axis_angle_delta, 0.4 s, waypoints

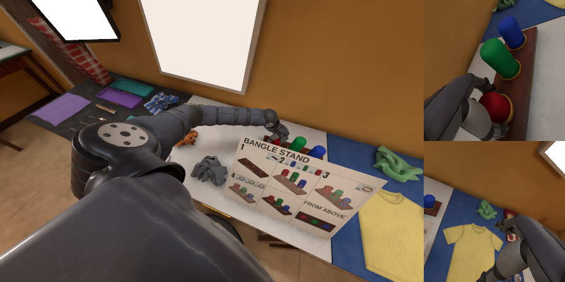R 503 -346 1182, 0 0 -100, 100 0 0, 96, tips 15 -12 123, 21 106 124, 4 106 125, -13 107 122, -28 104 102. L 632 113 825, 0 1 -100, -88 48 0, 54, tips 15 -11 125, 23 -80 126, 6 -79 126, -10 -43 56, -22 -42 51. Base. Head 45 55. Camera 101 51 1432, 41 40 -82, 71 -71 0

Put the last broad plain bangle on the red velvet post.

right position: 0.0 0.0 0.0
left position: 0.0 0.0 0.0; gripper: 5.5; thumb: 0.0 0.2 0.0; index: 0.0 -0.2 0.0; middle: 0.0 -0.1 0.0; ring: 0.0 0.0 0.0; little: 0.0 0.0 0.0
base: 0.0 0.0 0.0
head: -0.1 0.0
